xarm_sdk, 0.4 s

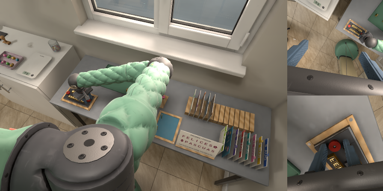R 593 115 797, 0 0 -100, -81 59 0, 35. L 678 425 1416, 0 0 -100, 0 -100 0, 110. Base. Camera 46 -337 1783, 51 7 -85, 7 -100 -4
right.set_servo_cartesian([593.0, 114.5, 796.7, -179.8, 0.1, -126.1])
right.set_gripper_position(269)
left.set_servo_cartesian([677.8, 425.3, 1415.6, 179.9, 0.1, 0.0])
left.set_gripper_position(850)
base.move(0.0, 0.0, 0.0)

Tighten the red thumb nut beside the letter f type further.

right.set_servo_cartesian([593.1, 113.7, 797.2, -179.8, 0.1, -126.1])
right.set_gripper_position(0)
left.set_servo_cartesian([677.9, 425.5, 1415.5, 180.0, 0.1, 0.0])
